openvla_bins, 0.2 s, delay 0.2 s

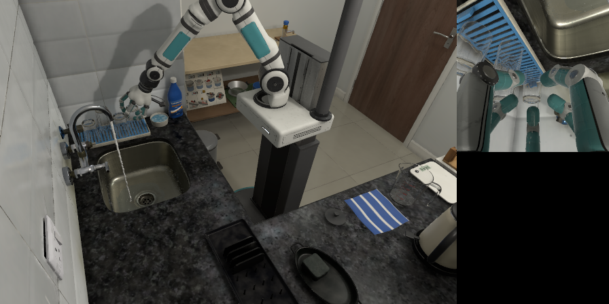R -433 -175 1356, -56 61 57, -66 9 -75, 42, tips 0 -30 145, 27 -9 145, 16 23 145, -17 23 145, -27 -9 145. Base. Camera 1804, 5 -75 -66

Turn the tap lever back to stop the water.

137 158 96 101 124 156 38 128 124 131 135 126 132 132 134 132 123 134 132 121 126 132 128 128 128
